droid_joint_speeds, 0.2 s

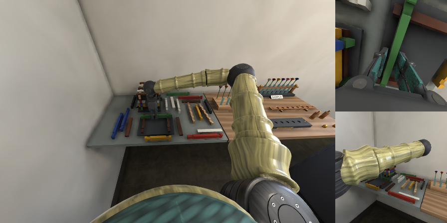R joints 105 47 67 107 96 78 -10, 722 -220 48, -1 -3 -100, -92 39 0, 28. Torso joints 544. Base. Head -26 41. Camera 126 -38 621, 68 -33 -66, -44 -90 0

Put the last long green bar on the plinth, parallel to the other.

[0.18, 0.03, 0.08, 0.00, 0.15, 0.18, -0.04, 0.75, 0.003, 0.000, 0.000, 0.00, 0.00, 0.00]
